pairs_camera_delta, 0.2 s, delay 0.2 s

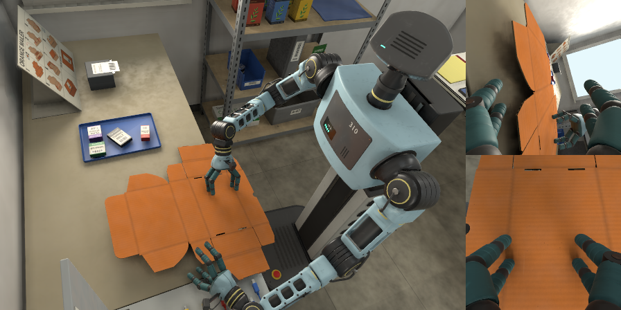R -38 124 1194, -2 96 29, -88 12 -45, 80, tips 19 -48 131, 19 48 131, -19 48 131, -19 -49 131. L -102 326 970, -71 -53 45, 27 -81 -53, 104, tips 19 60 131, 19 -60 131, -19 -60 131, -19 60 131. Base. Camera 1794, 13 -61 -78

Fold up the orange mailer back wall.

R: position x=-2 y=+5 z=+5 rotation rx=-0.5 ry=-0.5 rz=+0.4 grip=+1 thumb thumb_x=+0 thumb_y=+0 thumb_z=+0 index index_x=+0 index_y=+0 index_z=+0 middle middle_x=+0 middle_y=+2 middle_z=+0 ring ring_x=+0 ring_y=+2 ring_z=+1 | L: position x=-6 y=-8 z=+8 rotation rx=-0.4 ry=+0.0 rz=-0.4 index index_x=+0 index_y=+0 index_z=+0 ring ring_x=+0 ring_y=+1 ring_z=+0 | base forward=+0 left=+0 turn_left=+0.0
